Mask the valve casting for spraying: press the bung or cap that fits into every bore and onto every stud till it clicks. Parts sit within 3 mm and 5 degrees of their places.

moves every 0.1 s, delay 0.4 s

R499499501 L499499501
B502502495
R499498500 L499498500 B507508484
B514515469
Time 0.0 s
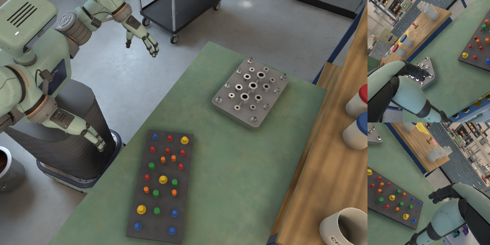C560 R442647323500600500592500462081t513490603i518589604m503590605e362629293 L468659413501600500408501538081t513510603i518411604m503410605e455641492

B520521455
L503501502 B526525443
B530528435
B531530432
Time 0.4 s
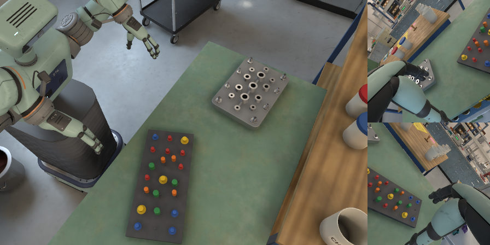C560 R441646321500600500591500459081t513490603i518589604m503590605e361629293 L470658410501600500409501542081t513510603i518411604m503410605e459641490

B531531432
B529529436
B525525444
B520520455
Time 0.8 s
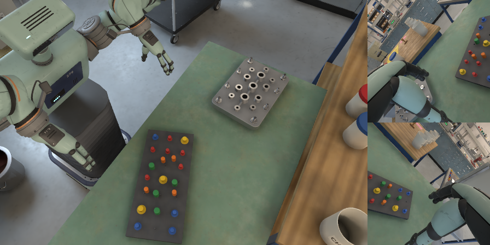C560 R438647311500600500582500443081t513490603i518589604m503590605e354629298 L483659393500600500418500557081t513510603i518411604m503410605e484641475

B514514469
B507507485
hold
hold
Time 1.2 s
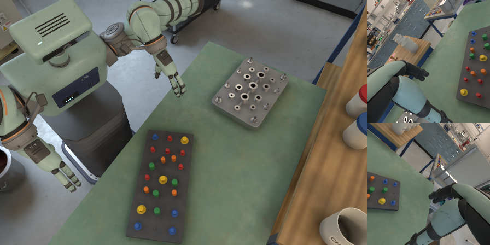C560 R433647301500600500570500429081t513490603i518589604m503590605e347629304 L492659374500600500430500571081t513510603i518411604m503410605e509641453

hold
hold
hold
R500499501
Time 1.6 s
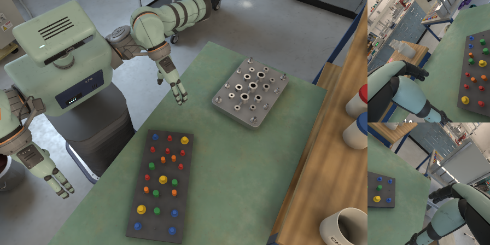C560 R431646299500600500567500426081t513490603i518589604m503590605e345629306 L493659369501600500433501574081t513510603i518411604m503410605e516641446

hold
hold
hold
hold
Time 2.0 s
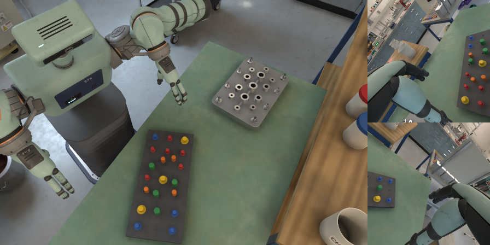C560 R431647299500600500567500426081t513490603i518589604m503590605e346629306 L493659369500600500433500574081t513510603i518411604m503410605e516641446

hold
Li501500500
Lm501500500
Li502500500m502500500
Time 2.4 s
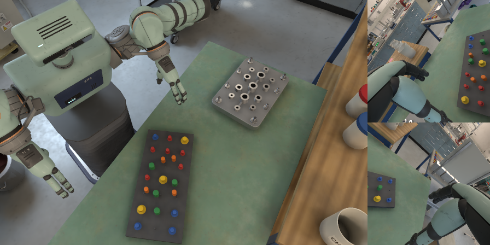C560 R431647299500600500567500426081t513490603i518589604m503590605e346629306 L493659370501600500433500574081t513510603i518411604m503410605e516641446

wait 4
R492498495500502500500 L496505495500501500500t500499500i500503501m500501500
R484498487500504500500 L492512488500502500500t500494501i500509501m500507500
R473499476500507500500e485514495 L488521478500504500500t500488501i500514501m500512500
R464499468500509500500 L484528470500506500500t500485501i500512500m500512500
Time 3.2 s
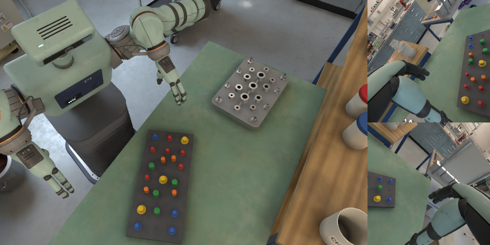C560 R431647299500600500567500426081t513490603i518589604m503590605e346629306 L493659369501600500433500574081t513510603i520411604m505410605e516641446

R463499466500510500500 L482533466500506500500t500487500i500510500m500512500
R465498470499509500500 L481535465499506500500t500488500i500511500m500512500
R474498479499507501500 L482536466499507500500t500488500i500512500m500512500
R484498487500505501500 L483537468499507500500t500487500i500511500m500512500
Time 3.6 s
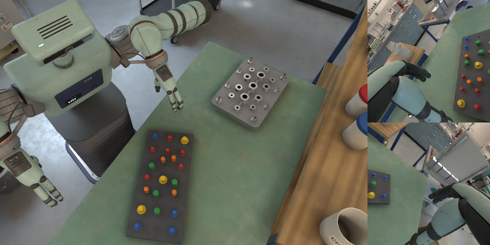C560 R425646293500600500563500422081t513490603i518589604m503590605e341632305 L491665364500600500436500576074t513505604i520420606m505417605e517643440

R492498494 L484539470499507500500t500496500i500501500m500506500e499534465
L486541473499506501500t501489498i500506499m500506499
R500499502499500500500 L489542479499506501500t500501500i500503500m500502500
L492540486499506500500t500497500i500505500m500504500
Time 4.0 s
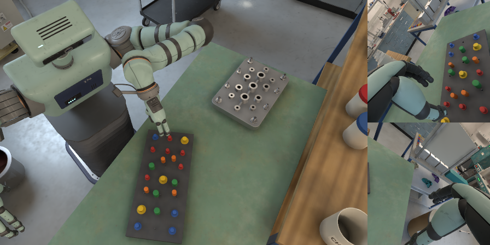C560 R410647280500600500552500415081t513490603i518589604m503590605e332638306 L483681348501600501443500582044t513489605i520434606m505431605e517651423

L496530493t500489498i499506499m500507499
L498519499499501500500t503470488i498515495m499515494
L499509501t500498500i500501500m500501500
Lt499509502i501495501
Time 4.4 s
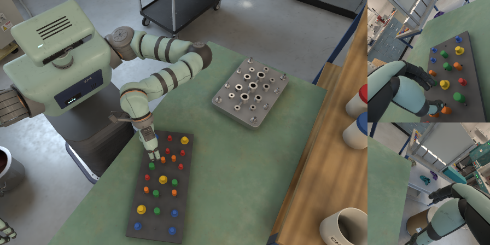C560 R408647278500600500550500414081t513490603i518589604m503590605e331638306 L477699336500600501452499588027t513480604i520440605m505439605e517665410

R500498501
Li501496501m500496501
Lt500504501
hold
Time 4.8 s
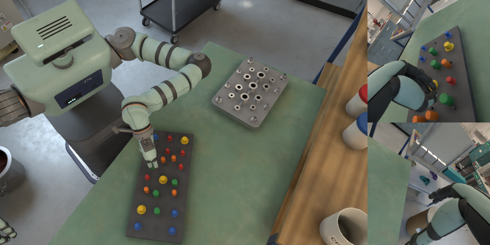C560 R408647278500600500550500414081t513490603i518589604m503590605e331638306 L476709333500600500455500589000t514462599i518451603m505450602e517672408

R500497503 L500498502
R500496503 L500497503
hold
R500498502
L500498501
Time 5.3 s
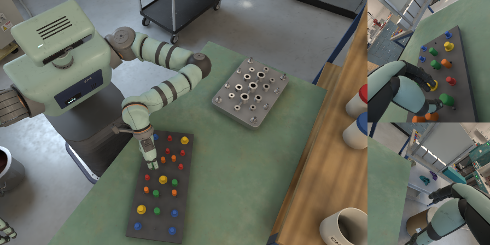C560 R408647278500600500550500414081t513490603i518589604m503590605e331638306 L476709333500600500455500589024t513479604i520442605m505442605e517672408

hold
L500502501
L500512502
L500518502
L500516502
